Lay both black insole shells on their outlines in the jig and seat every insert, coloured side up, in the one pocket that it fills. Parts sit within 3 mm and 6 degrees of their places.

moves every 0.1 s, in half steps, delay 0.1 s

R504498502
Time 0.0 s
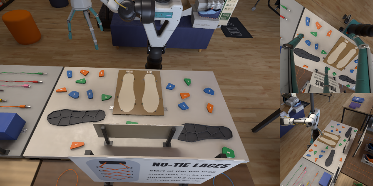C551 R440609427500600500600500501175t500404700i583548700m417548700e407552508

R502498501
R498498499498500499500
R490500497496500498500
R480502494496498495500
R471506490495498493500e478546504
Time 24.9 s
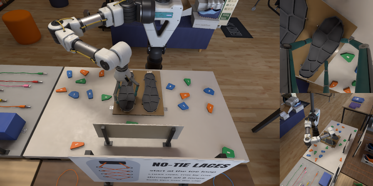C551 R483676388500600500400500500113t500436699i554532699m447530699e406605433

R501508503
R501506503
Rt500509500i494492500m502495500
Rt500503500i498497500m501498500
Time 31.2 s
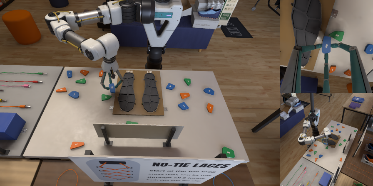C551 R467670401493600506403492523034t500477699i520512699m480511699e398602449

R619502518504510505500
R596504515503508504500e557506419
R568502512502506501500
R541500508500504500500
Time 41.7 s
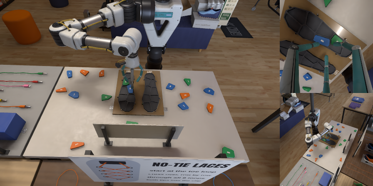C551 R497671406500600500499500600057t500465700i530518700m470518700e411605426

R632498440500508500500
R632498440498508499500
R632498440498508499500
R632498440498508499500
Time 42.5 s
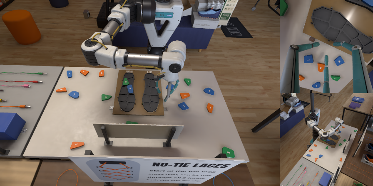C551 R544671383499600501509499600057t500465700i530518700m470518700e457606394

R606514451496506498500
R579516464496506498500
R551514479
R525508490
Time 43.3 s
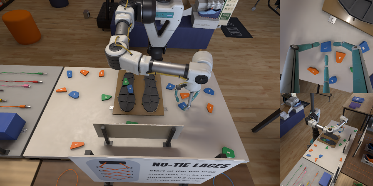C551 R566674373500600500514500599057t500465700i530518700m470518700e479607390

R502504501
R502512501
R502520501
R501524503
R501520503
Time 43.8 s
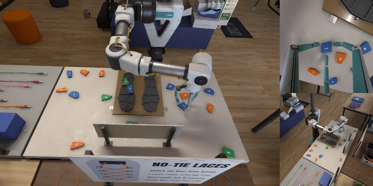C551 R567676372500600500514500599057t500465700i530518700m470518700e479608390

R501512503t500503500i497498500m502498500
R502504501t500505500i495497500m504497500
Rt500505500m504497500
R504500502t500505500i495497500m505498500
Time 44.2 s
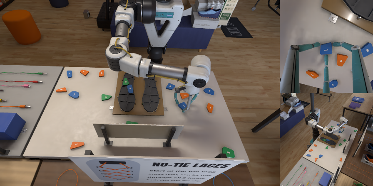C551 R566679373500600500514500599052t500468700i527516700m472516700e479609390

Rt500505500i495497500m505498500
Rt500501500i499499499m501500500
Rt500504499i493496498m505497499
Rm505496498
R502496501
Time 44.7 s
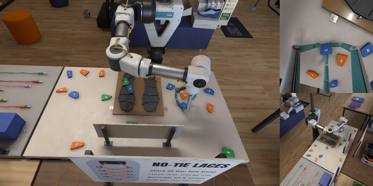C551 R567679373500600500514500599045t500471700i524514700m475514700e480609390

R501480503t500504499
R499464502500502500500m505498499
R487452507498506499500i495496498
R471452512497512496500
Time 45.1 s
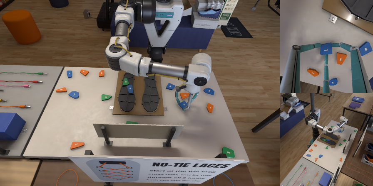C551 R566676373500600500514500599044t500471700i524514700m475514699e479608390

R440466521496522494500
R410482530496532491500
R381494540496538491500
R364498545497540492500
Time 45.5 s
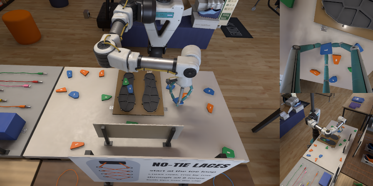C551 R555671376504600496529502596044t500471700i524514699m475514699e467606392

R367502544499540493500
R383504539501540494500
R415504530502532496500
R445504519503522499500
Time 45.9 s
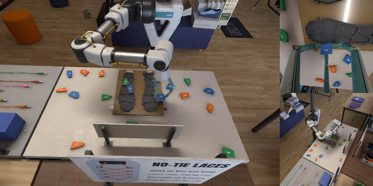C551 R532671383509599493552501586044t500471700i524514699m475514699e441608401

R474502511502512501500
hold
hold
hold
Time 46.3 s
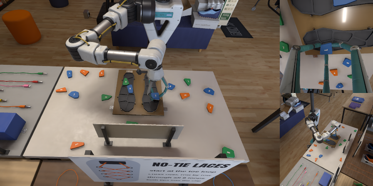C551 R526672385508599494558500581044t500471700i524514699m475514699e434609406

R502502501500498500500
R502508501
R501512503500498500500
R501512503
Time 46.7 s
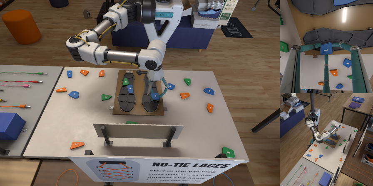C551 R527673385508599494557500582044t500471700i524514699m475514699e434609406

R500508504
R498504504i495496499m504496499
R497500505
Rt500503499i496497499m503497499
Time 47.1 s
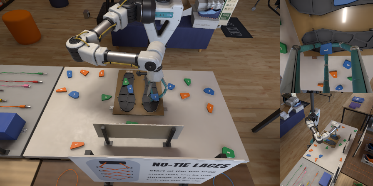C551 R526675385508599494557500582044t500471700i524514699m475514699e434610406

R500498504t500501500i499499500m502500500
Rt500499500i501500500m500501500
Rt500499500i502501500m499501500
Rt500498500i502501500m499502500
Rt500498500i503501500m498502500
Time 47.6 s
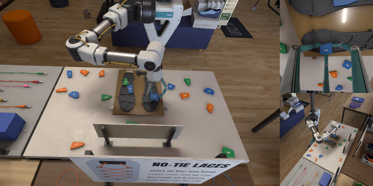C551 R526674385508599494557500582047t500470700i525515699m474514700e433610407

Rt500497500i503501500
Rt500498500
hold
R502490501502500505500
R506482501506498510500t500503500i498499500m502499500
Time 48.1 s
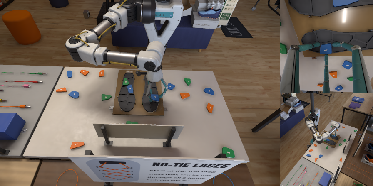C551 R526675385508599494557500582053t500467700i528516699m472516700e433610407

R517476506507488513500t500504499i495497499m505497499
R532476516507474513500t500502500i499499500m501499500
R554484535504448509500
R580492550504426506500e576490461
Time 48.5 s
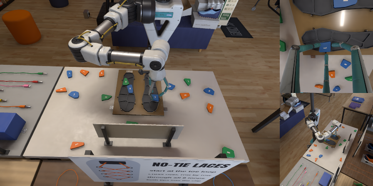C551 R527671386502600498551501586046t500470699i525514699m475514699e439608403

R605496567503412504500
R620496577499406502500
R628498584500404500500
R630498585500404500500
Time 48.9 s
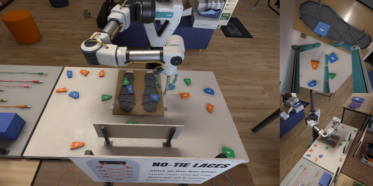C551 R544670397500600500504500600048t500469700i526515699m474515700e457606395

R630500585500404500500
R628502584501404498500
R618510576501406498500
R602516568501412498500
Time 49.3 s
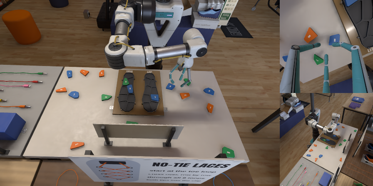C551 R567671412499600500446500584048t500469700i526515699m474515700e483606390

R576518550501428498500
R550514535499450497500
R527508518499472497500
hold
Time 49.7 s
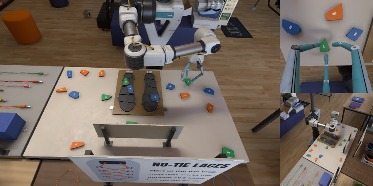C551 R582674421500600500414500551049t500469700i526515699m474515700e499607390

hold
hold
R499504502
R499512502
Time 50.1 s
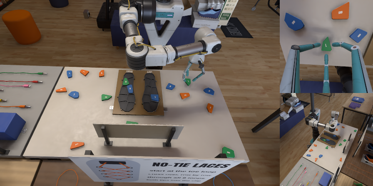C551 R583674422500600500411501546049t500469700i526515699m474515700e501607390

R502520501
R502524501
R502520501
R501514503t500503500i498499500m503499500
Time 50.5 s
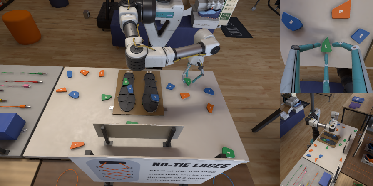C551 R583677422501600500411501546049t500469700i526515699m474515700e500609391

Rt500505500i496498500m505498500
Rt500505500i496498500m504497500
Rt500505500i496498500m504497500
Rt500505500i496498500m504497500
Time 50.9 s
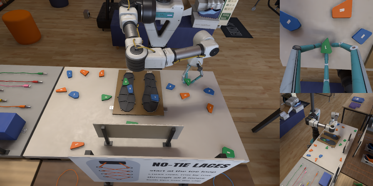C551 R583679422501600500411501546040t500474700i523513699m478513700e500610391

Rt500505500i496498500m505498500
Rt500503499i496498499m504498499
Rt500504498i495496498m506497498
R502496501
R502482501m505497498
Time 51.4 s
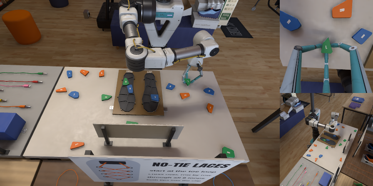C551 R583679422501600500411501546035t500477699i521513700m480512700e500610391

R500464500i495497498
R492452494499502502500
R481452484
R459466466500504500500
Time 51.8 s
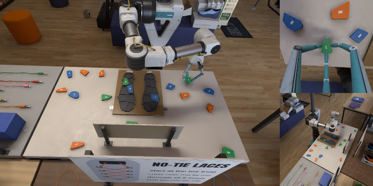C551 R583674422500600500412501547035t500477699i521512699m480512699e500607390

R437484447502506501500
R415494429502508501500
R402498418503508499500
R396498413504508500500
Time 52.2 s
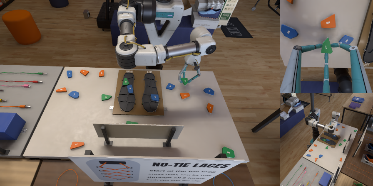C551 R573670413500600500413500550035t500477699i521512699m480512699e487605389

R393498411507508499500
R395498410507508499500
R395498410507508499500
R395500410507508499500
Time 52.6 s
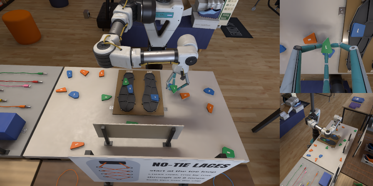C551 R554670397502600504416499554035t500477699i521512699m480512699e464606392

R396500413507508499500
R404502419505508498500i494498499m504496499
R418502428504508500500
R439502448502506501500
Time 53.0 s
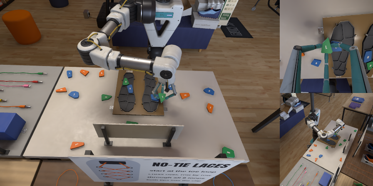C551 R535671381503600509419498558035t500477699i521512699m480512699e447607398

R461502466
R481500484499502502500
Ri496496499m506498498
hold
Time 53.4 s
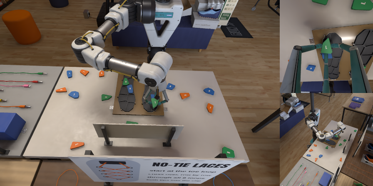C551 R526671374504599510420497560035t500477699i521513699m479511700e442608401

hold
R501504503
R501508503498498499500
R501512503
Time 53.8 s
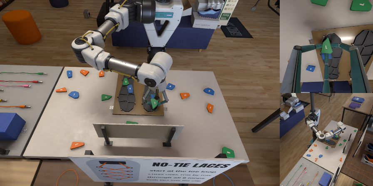C551 R525672374503599510420497560035t500477699i522512699m480512699e442607401

R501512503
R500510500
R501506498
R499502497t500503500i494498499m504496499
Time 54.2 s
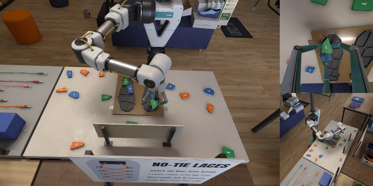C551 R525674373504600509420497560035t500477699i522512699m480512699e441609401

R501500498t500502500i495498499m503497499
Rt500501500i499499500m501499500
Rt500500499i501500500m500501500
Rt500499500i502500500m500501500
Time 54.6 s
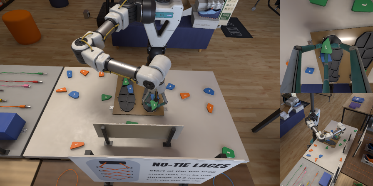C551 R525675373504600509420497560035t500476699i521513699m479511699e441609401

Rt500498500i502501500m499502500
Rt500498500i503501500m498502500
Ri502501500
Rt500499500i501500500
